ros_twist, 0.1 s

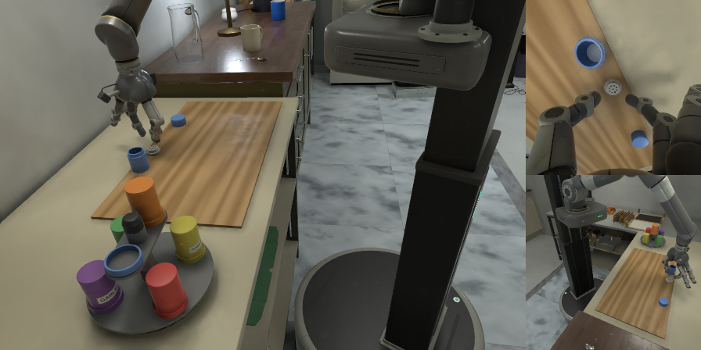R 647 264 78, 0 0 -100, 100 -8 0, 42, tips 0 -33 176, 30 123 159, 0 32 178, -30 125 157. Base. Camera -182 800 533, 52 -64 -56, -81 -58 -8

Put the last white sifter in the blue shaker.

twist: {linear: {x: 0.000, y: 0.000, z: -0.080}, angular: {x: 0.00, y: 0.00, z: 0.00}}
gripper: {position: 0.042}
thumb: {thumb_x: 0.000, thumb_y: 0.000, thumb_z: 0.000}
index: {index_x: 0.000, index_y: 0.000, index_z: 0.000}
middle: {middle_x: 0.000, middle_y: 0.000, middle_z: 0.000}
ring: {ring_x: 0.000, ring_y: 0.000, ring_z: 0.000}
cmd_vel: {linear: {x: 0.000, y: 0.000}, angular: {z: 0.00}}
